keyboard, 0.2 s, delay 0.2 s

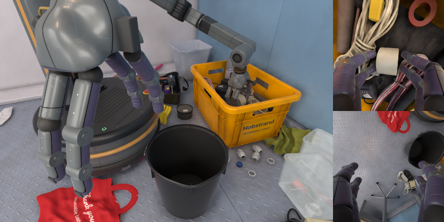R -82 183 225, 0 100 0, 45 0 89, 151, tips 22 -87 176, 22 87 176, -22 87 176, -22 -87 176. L 366 571 933, 13 99 11, -76 17 -63, 63, tips 22 41 176, 22 -41 176, -22 -41 176, -22 41 176. Camera 751, -3 56 83, 100 5 0

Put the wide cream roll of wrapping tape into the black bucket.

L> x20 thumb 0 -4 0 index 0 4 0 middle 0 4 0 ring 0 -4 0
